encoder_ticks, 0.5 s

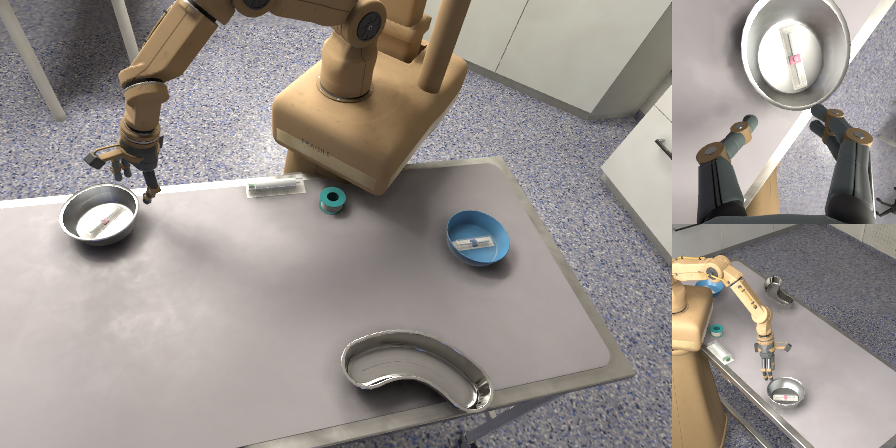R joints 24 59 74 -23 37 74, 459 -207 894, 20 -22 -95, -15 -97 20, 54, tips 0 -35 122, 10 34 124, -10 34 123. Torso joints 500. Camera 749 339 1529, -55 -24 -80, -52 85 11
2319,2720,2887,1786,2470,2895,54,0,-35,122,10,34,124,-10,34,123,500

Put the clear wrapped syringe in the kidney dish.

2253,2566,3205,1771,2513,3214,55,0,-35,122,10,34,124,-10,35,123,500
